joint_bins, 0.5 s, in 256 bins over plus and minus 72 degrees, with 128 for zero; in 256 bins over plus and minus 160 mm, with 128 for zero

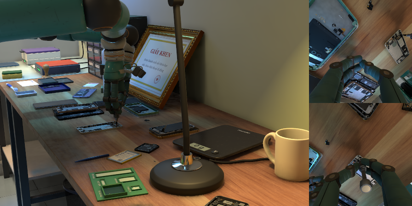R joints 115 53 -88 99 94 -77 -154, 514 -96 63, 1 0 -100, -72 -70 0, 3, tips 0 -9 145, 12 9 146, -12 12 145. L joints 105 33 -73 58 -79 91 -91, 563 42 38, -28 -12 -95, -70 -65 29, 0, tips 0 6 145, 12 -4 146, -12 -3 146. Torso joints 381. Base. Camera 71 -1256 391, 43 87 -25, 90 -45 -2

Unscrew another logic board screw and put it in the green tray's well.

129 128 128 128 129 127 128 0 128 128 128 128 128 128 128 128 128 128 128 128 128 128 128 128 0 128 128 128 128 128 128 128 128 128 128 128 128 128
